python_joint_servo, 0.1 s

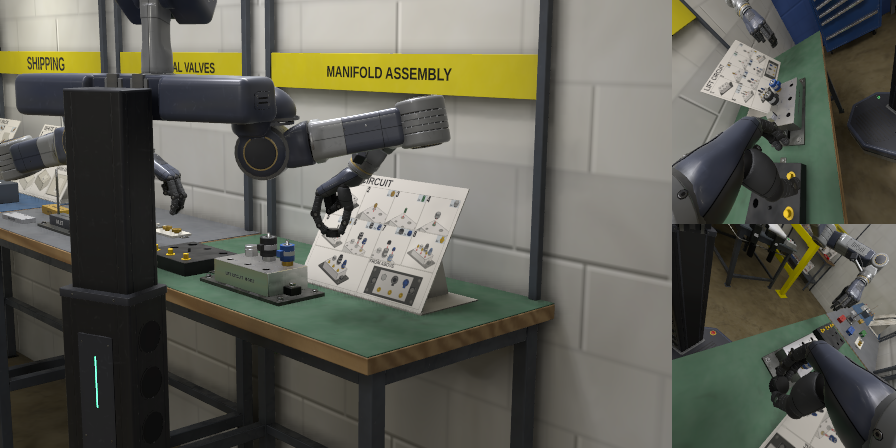R joints 70 101 -96 104 134 -69 -74, 369 -206 185, -1 -1 -100, -14 99 -1, 22, tips 15 29 124, 24 65 125, 6 67 125, -10 43 56, -22 42 51. L joints 73 79 -78 86 113 -89 -69, 434 306 180, 0 0 -100, -12 99 0, 50, tips 15 -14 125, 24 -79 125, 7 -79 125, -10 -40 66, -22 -39 60. Torso joints 663. Base. Camera -1443 -1138 571, 88 45 -18, 45 -89 0
right.servo_j([1.219, 1.758, -1.676, 1.824, 2.344, -1.201, -1.294])
right.gripper.move(0.022)
right.move_thumb(0.015, 0.029, 0.124)
right.move_index(0.024, 0.065, 0.125)
right.move_middle(0.006, 0.067, 0.125)
right.move_ring(-0.010, 0.043, 0.056)
right.move_little(-0.022, 0.042, 0.051)
left.servo_j([1.271, 1.385, -1.354, 1.505, 1.979, -1.546, -1.203])
left.gripper.move(0.050)
left.move_thumb(0.015, -0.014, 0.125)
left.move_index(0.024, -0.079, 0.125)
left.move_middle(0.007, -0.079, 0.125)
left.move_ring(-0.010, -0.040, 0.066)
left.move_little(-0.022, -0.039, 0.060)
torso.move(0.663)
base.move(0.000, 0.000, 0.000)

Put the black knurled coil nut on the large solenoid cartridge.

right.servo_j([0.909, 1.723, -1.676, 1.664, 2.353, -1.300, -1.402])
right.gripper.move(0.008)
right.move_thumb(0.016, 0.047, 0.119)
right.move_index(0.022, 0.059, 0.123)
right.move_middle(0.006, 0.057, 0.121)
right.move_little(-0.021, 0.041, 0.051)
left.servo_j([1.275, 1.383, -1.355, 1.508, 1.978, -1.545, -1.205])
left.move_little(-0.021, -0.039, 0.060)
torso.move(0.664)
